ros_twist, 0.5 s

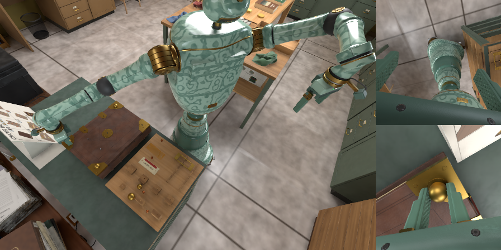R -7 -764 100, 0 0 -100, -98 -20 0, 25. L 444 194 507, 1 0 -100, 0 -100 0, 110. Base. Camera 638 -447 1008, -46 29 -84, 41 91 8

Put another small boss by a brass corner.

right_twist: {linear: {x: 0.002, y: 0.000, z: 0.000}, angular: {x: 0.00, y: 0.00, z: -2.18}}
right_gripper: {position: 0.000}
left_twist: {linear: {x: 0.000, y: 0.000, z: 0.000}, angular: {x: 0.00, y: 0.00, z: 0.00}}
left_gripper: {position: 0.110}
cmd_vel: {linear: {x: 0.000, y: 0.000}, angular: {z: 0.000}}
